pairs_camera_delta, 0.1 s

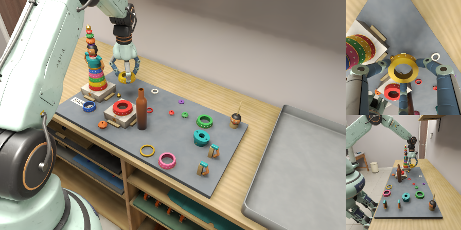R -192 -166 1006, -6 74 67, 97 21 -14, 61, tips 0 -39 146, 34 19 146, -33 19 146. Base. Camera 678, 7 -74 -67

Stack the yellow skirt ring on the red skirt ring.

position x=+13 y=+36 z=-40 rotation rx=-0.5 ry=+1.3 rz=+1.5 grip=-15 thumb thumb_x=+0 thumb_y=+14 thumb_z=-4 index index_x=-19 index_y=-10 index_z=-6 middle middle_x=+17 middle_y=-11 middle_z=-6 | base forward=+0 left=+0 turn_left=+0.0
